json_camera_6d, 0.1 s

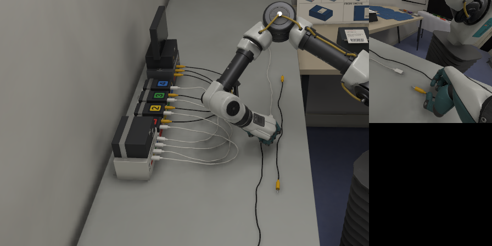R 247 43 1446, 13 52 84, 98 3 -17, 7, tips 18 31 106, 18 63 108, 6 44 74, -10 40 66, -21 39 59. Base. Camera 1815, -8 -78 -62
{"arm": {"position": [0.247, 0.043, 1.446], "rotation": [0.113, -0.852, 0.512, 0.985, 0.029, -0.171], "gripper": 0.007, "thumb": [0.018, 0.031, 0.106], "index": [0.018, 0.063, 0.108], "middle": [0.006, 0.044, 0.074], "ring": [-0.010, 0.040, 0.066], "little": [-0.021, 0.039, 0.059]}, "base": [0.000, 0.000, 0.000]}

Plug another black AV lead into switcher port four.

{"arm": {"position": [0.247, 0.048, 1.470], "rotation": [0.122, -0.851, 0.511, 0.983, 0.032, -0.180], "gripper": 0.007, "thumb": [0.018, 0.031, 0.106], "index": [0.018, 0.063, 0.107], "middle": [0.006, 0.044, 0.074], "ring": [-0.010, 0.040, 0.065], "little": [-0.022, 0.040, 0.058]}, "base": [0.000, 0.000, 0.000]}
